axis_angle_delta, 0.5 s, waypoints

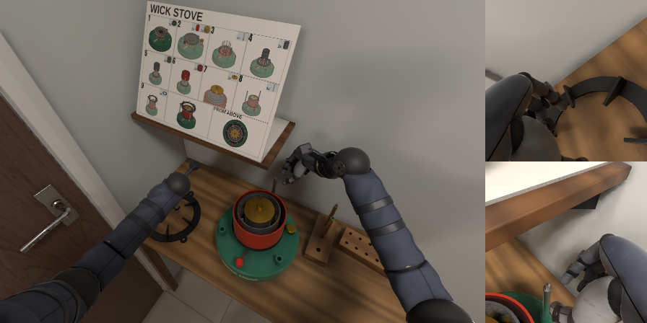R 590 -30 246, -8 47 -88, 98 17 0, 12, tips 15 28 124, 15 66 126, 7 43 74, -10 40 66, -21 40 59. L 536 356 69, 0 0 -100, -31 -95 0, 41, tips 15 -8 125, 15 -86 126, 6 -44 74, -10 -40 66, -21 -39 60. Base. Camera 130 15 771, 68 12 -72, 18 -98 0

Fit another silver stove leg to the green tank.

right position: -6.4 -16.0 -7.0; rotation: 0.00 0.00 -1.00 30.9; thumb: 0.0 -0.1 0.0; index: 0.0 0.0 0.0; middle: 0.0 0.0 0.0; ring: 0.0 0.0 -0.1; little: 0.0 -0.1 0.1
left position: 0.0 -0.1 0.1; gripper: 4.2; thumb: 0.0 0.0 0.0; index: 0.0 0.0 0.0; middle: 0.0 0.0 -0.1; ring: 0.0 0.0 0.0; little: 0.0 0.0 0.0
base: 0.0 0.0 0.0
